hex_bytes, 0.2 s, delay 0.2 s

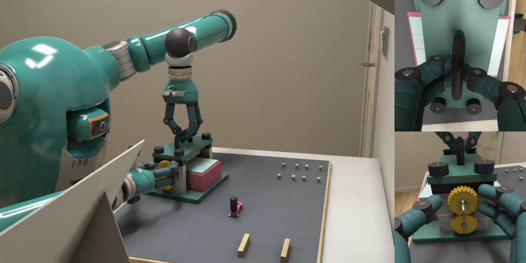R -94 387 1068, 46 6 89, 89 0 -46, 41, tips 0 -30 145, 12 28 146, -12 29 146. L -45 338 1165, 0 100 1, -89 0 45, 0, tips 0 4 143, 12 -5 145, -12 -6 144. Base. Camera 1285, -1 27 96, 100 2 0

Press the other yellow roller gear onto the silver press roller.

82680670E800800800AAF800800800800800800800800800803803830800800800FFF8008FA89080074486180075E84F800800800
